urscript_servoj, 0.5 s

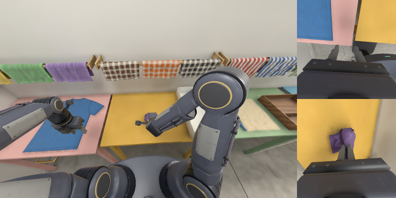R joints -41 35 -3 135 -108 37 46, 394 -45 79, 62 0 -79, 79 0 62, 6. L joints -1 -7 -21 120 -25 61 -8, 290 360 172, -1 1 -100, 0 -100 -1, 48. Torso joints 480. Base. Head -3 49. Camera 50 -3 691, 66 -3 -75, -5 -100 0
servoj([-0.7114, 0.6136, -0.0481, 2.3537, -1.8789, 0.6466, 0.8033]) # right
rq_move(240) # right
servoj([-0.0228, -0.1190, -0.3655, 2.1031, -0.4347, 1.0727, -0.1457]) # left
rq_move(143) # left
set_torso([0.480])
set_base([0.000, 0.000, 0.0000])
set_head([-0.0519, 0.8494])

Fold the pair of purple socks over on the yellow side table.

servoj([-0.7354, 0.7620, 0.0097, 2.4518, -2.1202, 0.8807, 1.1695]) # right
rq_move(242) # right
set_base([0.000, 0.000, -0.0001])
set_head([-0.0545, 0.8494])
